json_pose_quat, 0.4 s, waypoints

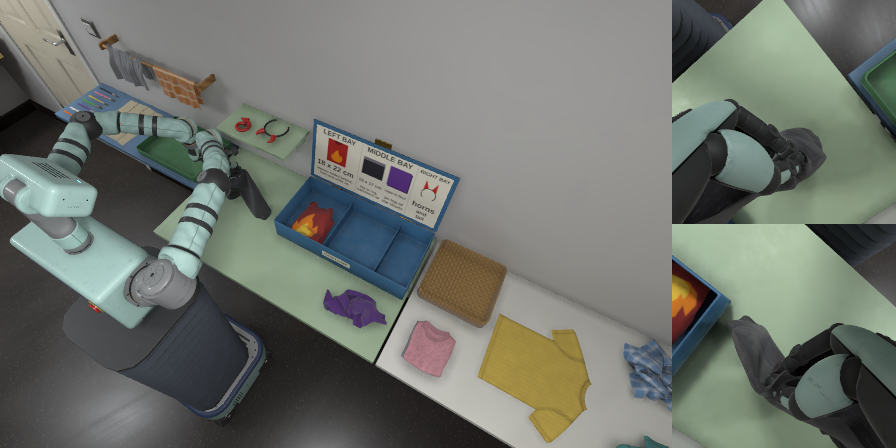R 568 38 315, 75 -16 -64, -65 4 -76, 0, tips 9 41 101, 19 45 104, 4 51 105. L 568 228 315, 75 16 -64, 65 4 76, 0, tips 13 -40 102, 19 -45 106, 4 -44 105. Base. Camera -83 -767 1385, 48 28 -83, 51 -86 1
{"right": {"position": [0.568, 0.038, 0.315], "rotation": [0.250, -0.602, 0.678, -0.340], "gripper": 0.000, "thumb": [0.009, 0.041, 0.101], "index": [0.019, 0.045, 0.104], "middle": [0.004, 0.051, 0.105]}, "left": {"position": [0.568, 0.228, 0.315], "rotation": [0.251, 0.603, 0.677, 0.339], "gripper": 0.000, "thumb": [0.013, -0.040, 0.102], "index": [0.019, -0.045, 0.106], "middle": [0.004, -0.044, 0.105]}, "base": [0.000, 0.000, 0.000]}

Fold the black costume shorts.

{"right": {"position": [0.575, 0.039, 0.296], "rotation": [0.265, -0.596, 0.673, -0.350], "thumb": [0.016, 0.060, 0.090], "index": [0.016, 0.028, 0.095], "middle": [0.004, 0.041, 0.100]}, "left": {"position": [0.574, 0.229, 0.296], "rotation": [0.264, 0.596, 0.671, 0.353], "thumb": [0.017, -0.062, 0.088], "index": [0.016, -0.023, 0.094], "middle": [0.004, -0.035, 0.100]}}
